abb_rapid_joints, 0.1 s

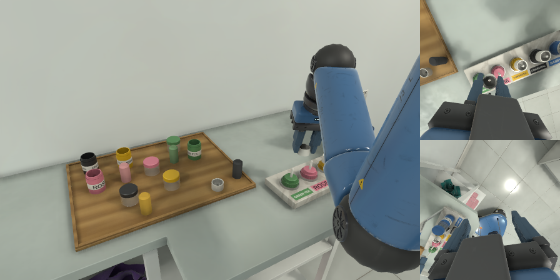R joints 0 38 77 0 -115 10, 637 -213 205, 0 0 -100, -17 -99 0, 94. L joints -2 3 114 -1 -102 3, 490 204 120, 24 1 -97, 2 -100 0, 30. Torso joints 764. Base. Camera -103 397 475, 86 6 -51, 8 -100 1
T_ROB_R: MoveAbsJ [-0.3,38.2,77.1,0.0,-115.3,10.0], vmax, fine, tool0;
T_ROB_R: g_MoveTo 94.0;
T_ROB_L: MoveAbsJ [-2.1,2.9,113.7,-1.0,-102.5,3.1], vmax, fine, tool0;
T_ROB_L: g_MoveTo 30.2;
Set_torso [764.4];
Set_base [0.0,0.0,0.0];

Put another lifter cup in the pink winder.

T_ROB_R: MoveAbsJ [-0.3,38.2,77.3,0.0,-115.3,10.1], vmax, fine, tool0;
T_ROB_L: MoveAbsJ [-5.3,3.6,111.6,-0.5,-100.8,3.0], vmax, fine, tool0;
T_ROB_L: g_MoveTo 26.3;
